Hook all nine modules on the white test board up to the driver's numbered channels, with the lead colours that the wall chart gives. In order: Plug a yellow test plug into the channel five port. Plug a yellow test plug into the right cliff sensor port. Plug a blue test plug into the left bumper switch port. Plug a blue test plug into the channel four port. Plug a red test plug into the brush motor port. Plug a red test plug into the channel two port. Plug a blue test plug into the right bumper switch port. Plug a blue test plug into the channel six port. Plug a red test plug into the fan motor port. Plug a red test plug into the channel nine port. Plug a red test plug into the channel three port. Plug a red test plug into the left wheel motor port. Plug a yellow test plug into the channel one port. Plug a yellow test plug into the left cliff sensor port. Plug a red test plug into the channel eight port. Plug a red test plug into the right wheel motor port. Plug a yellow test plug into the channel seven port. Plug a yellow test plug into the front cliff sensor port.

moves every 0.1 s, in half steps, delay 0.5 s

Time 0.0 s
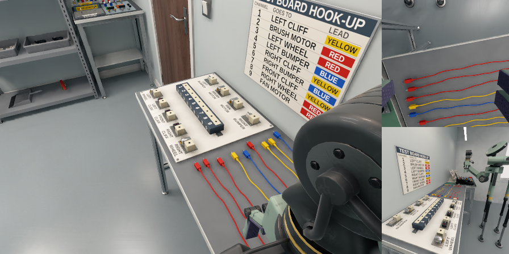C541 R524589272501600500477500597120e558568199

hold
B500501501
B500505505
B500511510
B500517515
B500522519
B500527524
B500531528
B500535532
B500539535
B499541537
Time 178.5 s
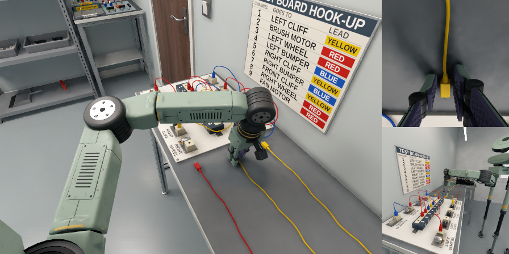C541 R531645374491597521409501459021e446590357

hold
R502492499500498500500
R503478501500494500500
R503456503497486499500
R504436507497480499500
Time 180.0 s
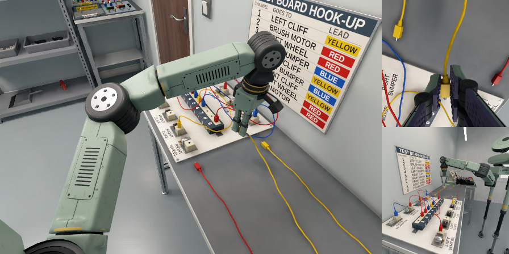C541 R532616380492599508435500424012e453579353

R464466571495456472500
R458470577496456470500
R453474582500460466500
R450478586503462465500
R444482587505464463500
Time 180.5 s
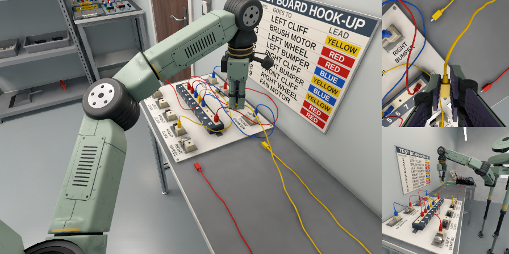C541 R528601395509600498480500402012e452575351

R442484588507466462500
R440488589509470461500
R442492588511472463500
R437496590515472462500
R437498590517472461500
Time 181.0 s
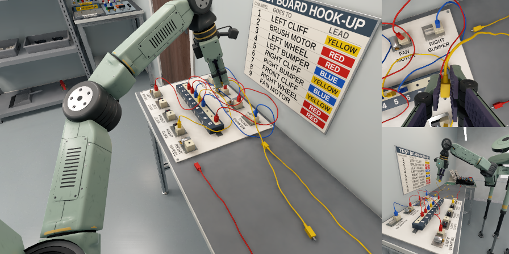C541 R516594416537593506515500401012e438578352

R434502589517472463500
R437506585520474464500
R439510585522474464500
R439518585524476463500
R440532580524478465500
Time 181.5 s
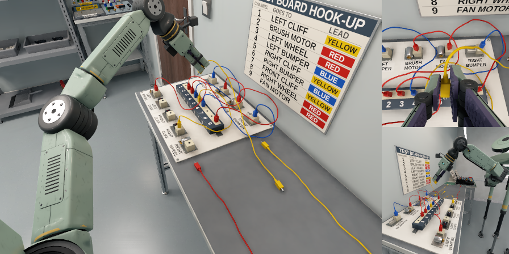C541 R500592439562574527540500409012e421588352

R444554575525482467500
R456580558522488472500
R467610542518494477500
R486618530512498486500
R510612524
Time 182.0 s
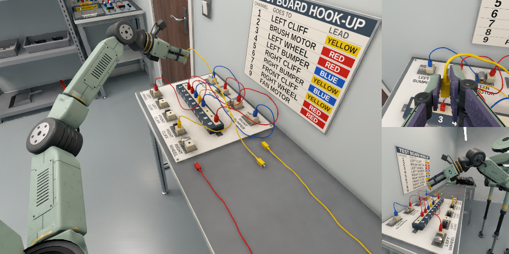C541 R484596461572544553559500419012e409605351

R529586524
R536554528
R536530526
R528514520
R514506512
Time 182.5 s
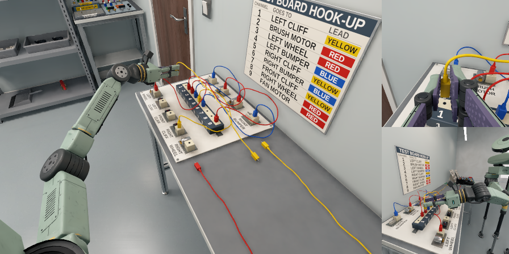C541 R477621472575524561563499423012e409630350

R506502504
hold
R500500500
hold
R500502500
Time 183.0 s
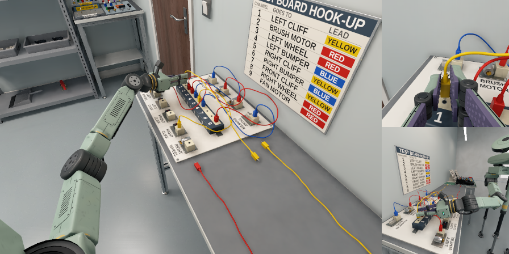C541 R485629477575524561563500423012e418632353

R500506500
R498508501
R500510500
R500510500
R500512500
R500516500
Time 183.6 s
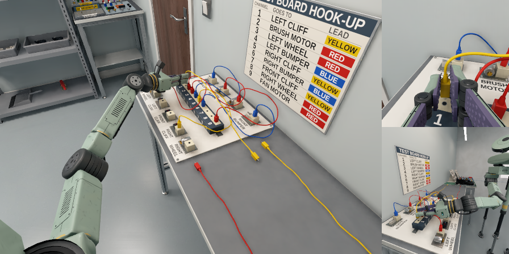C541 R485629478575524562563500423012e418632353

R500524500
R500528500
R500532500
R501534502
hold
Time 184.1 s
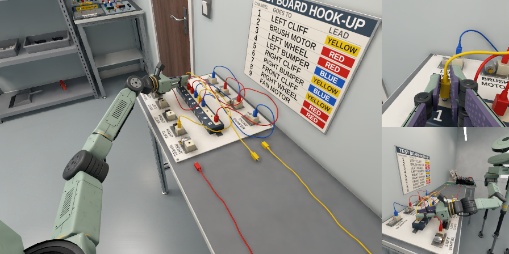C541 R485631478575524562563500423012e418633353

R503520501
R503510501
R503504501
R503500501
R501498502
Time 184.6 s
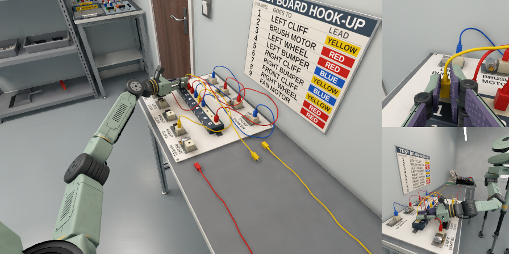C541 R484634477575521562564500423012e419636352

hold
R500498500
hold
hold
R500498500502500499510
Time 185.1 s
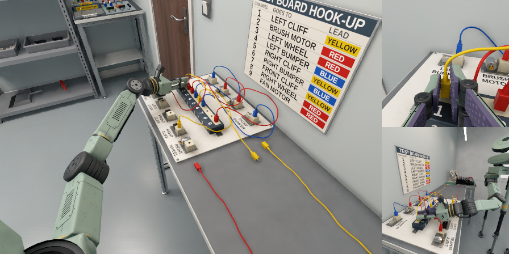C541 R485633478575524562564499423012e418634353

hold
R500498500500500500500
hold
hold
R500502500
R492498494
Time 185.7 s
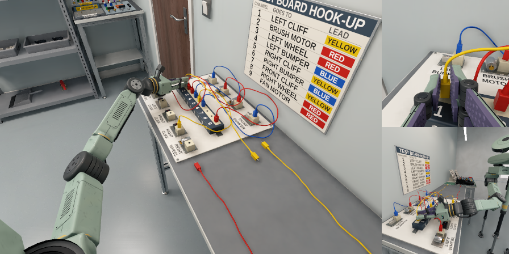C541 R485633478575524562563500423015e418634353

R478494484
R461478471497500503500
R454456462492500509500
R456426462488498514500
R471406467480496523500
R495400459476492529500
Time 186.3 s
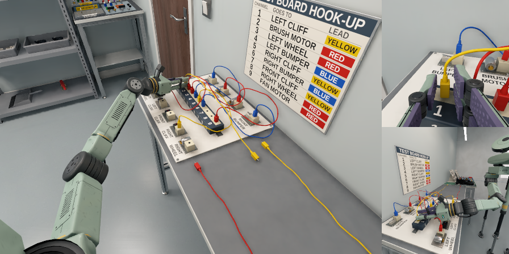C541 R484633477575524562564500423022e418634353

R524410438473488528500
R544434416476484524500
R557452402480480521500
R559468397480480517500
R566476391482480514500
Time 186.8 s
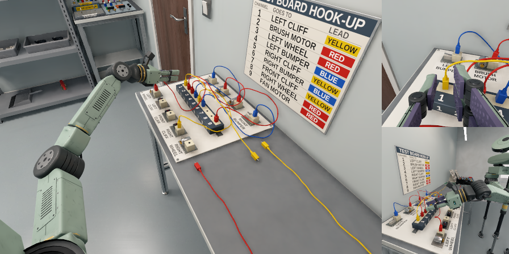C541 R474617468569539560566500425022e405623349

R566482391481480512500
R569484389481478512500
R570488391480478511500e539446502
R572490393478476511500e557472521
R572492399475472512500e578498540
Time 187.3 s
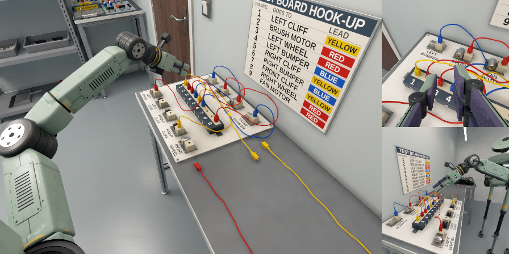C541 R488602442548564560578500438022e399592343

R570492406473470513500e595492539
R570494410470468512500e603474528
R567494415466466511500
R567496422463464508500
R564500431460462507500
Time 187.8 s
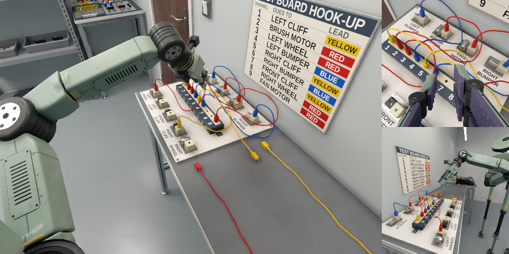C541 R506599414527578556590500456022e410580345

R559502441459462505500
R554504447459460503500
R550510452460460500500
R551516456461460496500e571508500
R549530463462460493500e552520504
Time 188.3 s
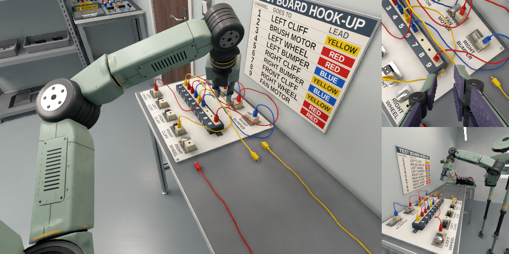C541 R521598395508592539598499483022e431573349

R546544468463460491500
R543566476467464490500
R536584486474470490500
R526588496480478492500
R516580503488486495500
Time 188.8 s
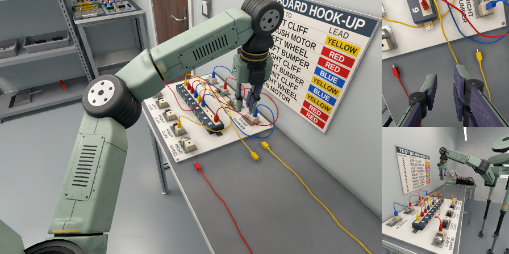C541 R536602382500600501597499522022e457573350

R509562508495492497500
R504544507499496498500
R502530506
hold
hold
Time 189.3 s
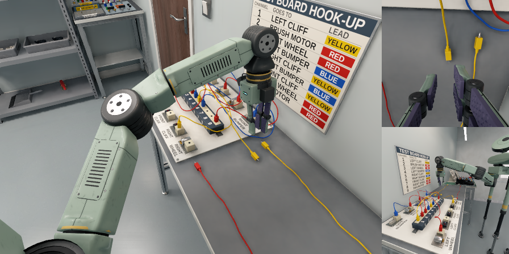C541 R544619378509598481590500544022e459584354

hold
hold
hold
R500506500508498504500
R499512498515494508500
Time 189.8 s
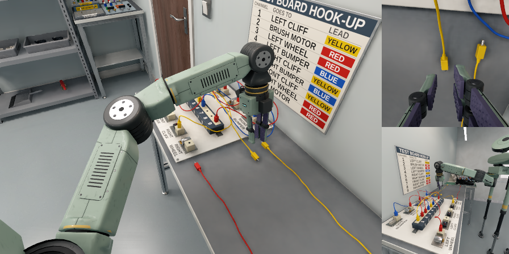C541 R545628380510598481588500547022e458590356

R499520496525494513500
R499528496528492516500
R501540496523494513500
R501550496516496510500
R499550498510498505500
R499540498
R498528501
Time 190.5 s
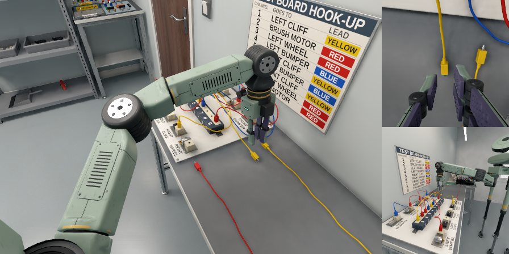C541 R545630380506599490587500549022e458588356

R500516500
R500506500
R500502500
hold
hold
